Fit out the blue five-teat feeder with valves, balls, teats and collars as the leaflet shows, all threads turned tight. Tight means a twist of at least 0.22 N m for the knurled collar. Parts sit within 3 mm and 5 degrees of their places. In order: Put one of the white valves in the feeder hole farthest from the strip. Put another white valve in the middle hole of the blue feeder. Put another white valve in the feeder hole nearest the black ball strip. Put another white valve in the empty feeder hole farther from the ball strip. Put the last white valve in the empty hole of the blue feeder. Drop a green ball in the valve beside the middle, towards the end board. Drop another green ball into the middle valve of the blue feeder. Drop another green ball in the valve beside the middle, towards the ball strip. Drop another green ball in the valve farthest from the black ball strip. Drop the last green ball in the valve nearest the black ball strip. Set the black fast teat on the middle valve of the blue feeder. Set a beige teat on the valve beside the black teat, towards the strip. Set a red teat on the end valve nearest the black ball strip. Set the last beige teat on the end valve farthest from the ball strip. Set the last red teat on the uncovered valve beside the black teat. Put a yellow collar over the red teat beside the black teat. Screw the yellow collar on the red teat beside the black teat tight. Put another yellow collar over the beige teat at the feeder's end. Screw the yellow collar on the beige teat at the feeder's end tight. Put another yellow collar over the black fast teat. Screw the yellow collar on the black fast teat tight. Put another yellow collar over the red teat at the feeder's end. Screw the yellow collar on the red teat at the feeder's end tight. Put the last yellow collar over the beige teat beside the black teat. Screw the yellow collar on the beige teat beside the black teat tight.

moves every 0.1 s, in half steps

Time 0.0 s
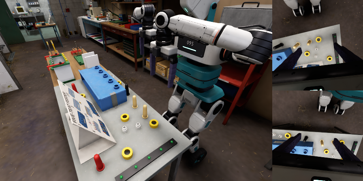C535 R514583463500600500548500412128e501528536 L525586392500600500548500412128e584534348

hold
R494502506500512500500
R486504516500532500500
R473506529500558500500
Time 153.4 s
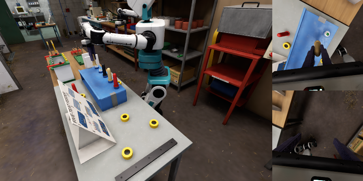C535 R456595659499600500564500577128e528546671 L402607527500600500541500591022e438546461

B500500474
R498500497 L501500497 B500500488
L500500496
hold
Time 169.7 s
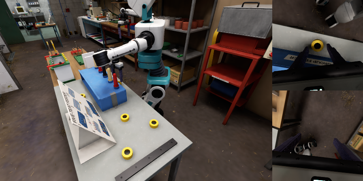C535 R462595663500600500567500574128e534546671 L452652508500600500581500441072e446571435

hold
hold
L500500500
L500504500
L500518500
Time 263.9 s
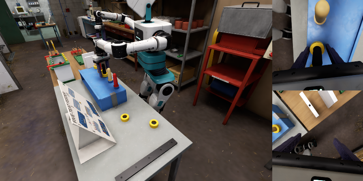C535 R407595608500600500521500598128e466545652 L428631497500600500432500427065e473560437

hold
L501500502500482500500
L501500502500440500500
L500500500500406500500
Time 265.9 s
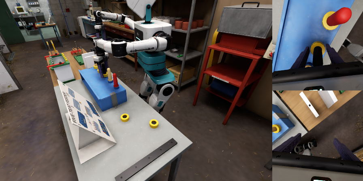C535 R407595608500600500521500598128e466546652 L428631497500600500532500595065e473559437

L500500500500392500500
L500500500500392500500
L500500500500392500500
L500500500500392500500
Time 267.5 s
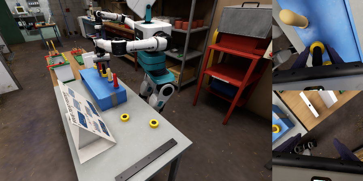C535 R407595609500600500521500598128e466546652 L428631497500600500403500475065e473557437

hold
hold
hold
L497500499500516500500
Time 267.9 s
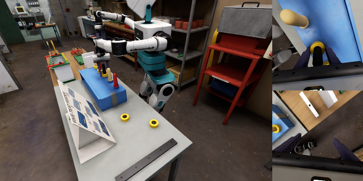C535 R407595609500600500521500598128e466546652 L428631497500600500403500476053e473557437

L497500499500558500492e500496500
L497500499500594500500
L497500499500608500500
L497500499501608502500
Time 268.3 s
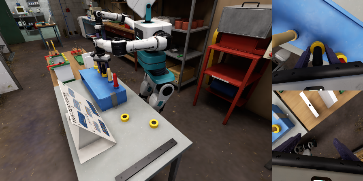C535 R407595608500600500521500598128e466545652 L428631497500600500409500542053e473557437

L497500499501608502500
L497500499500608500500
L497500499501610502500
L497500499501610502500
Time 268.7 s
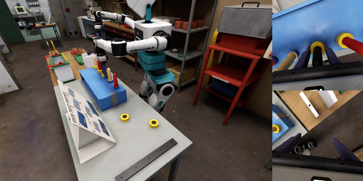C535 R407595609500600500521500598128e466545652 L428632497500600500469500595053e473558437

L497500499500608500500
L499500498500608500500
L499500498501608502500
L499500498500608500500
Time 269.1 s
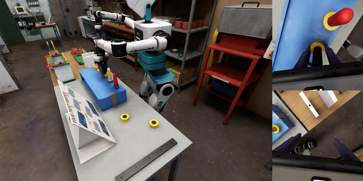C535 R407595609500600500521500598128e466545652 L428632497500600500548500588053e473559437

L499500498500608500500
L499500498500608500500
L499500498500608500500
L499500498500608500500
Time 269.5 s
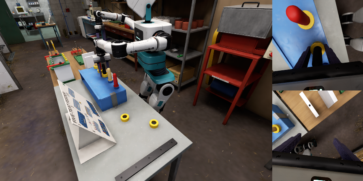C535 R407595609500600500521500598128e466545652 L428632497500600500597500525053e473560437

L499500498500608500500
L499500498500608500500
L499500498500608500500
L499500498500608500500
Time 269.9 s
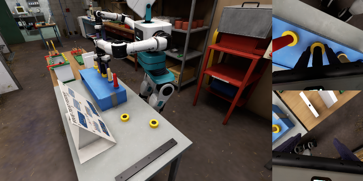C535 R407595609500600500521500598128e466545652 L428632497500600500585500447053e473560437

L499500498500608500500
L497500499500608500500
L497500499500608500500
L497500499500608500500
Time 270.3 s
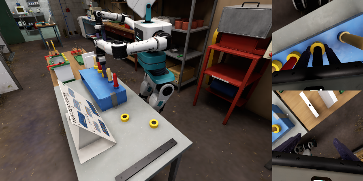C535 R407595608500600500521500598128e466545652 L428632497500600500519500402053e473561437

L497500499500608500500
L497500499500608500500e499492503
L497500499500608500500
L497500499500592500500
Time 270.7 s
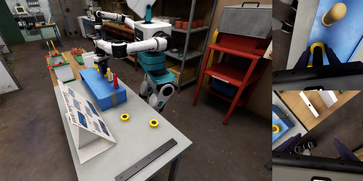C535 R407595609500600500521500598128e466546652 L428632497500600500443500418053e473560437

L497500499500550500500
hold
hold
L500500500500500500500
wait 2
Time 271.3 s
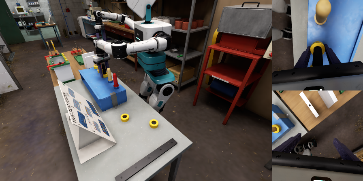C535 R407595608500600500521500598128e466546652 L428632497500600500432500426053e473561437

hold
L500500500500500500512
hold
hold
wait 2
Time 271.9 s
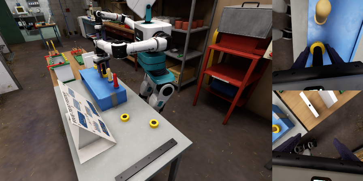C535 R407595608500600500521500598128e466546652 L428632497500600500432500427065e473561437

L500500500500470500500
L497500499500426500500
L497500499500400500500
L500500500500394500500
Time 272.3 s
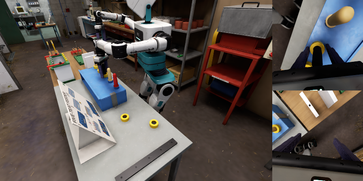C535 R407595608500600500521500598128e466546652 L428632497500600500472500404065e473561437

L500500500500392500500
L500500500500392500500
L500500500500392500500
L500500500500392500500
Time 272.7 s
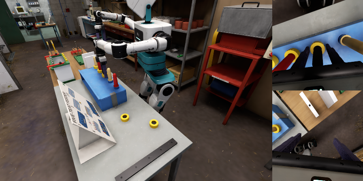C535 R407595608500600500521500598128e466546652 L428632497500600500551500414065e473560437

L500500500500392500500
L500500500500392500500
L500500500500392500500e502490499
L500500500500392500500
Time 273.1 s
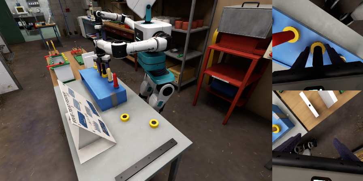C535 R407595608500600500521500598128e466546652 L428632497500600500598500478065e473559437

L501500502502392499500
L500500500500392500500
L500500500500392500500
L500500500500392500500
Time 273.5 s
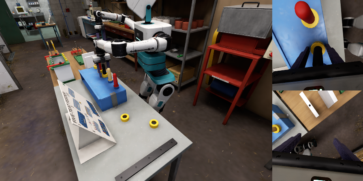C535 R407595608500600500521500598128e466546652 L428632497500600500583500556065e473559437

L500500500500392500500
L500500500500392500500
L500500500500392500500
L500500500500392500500
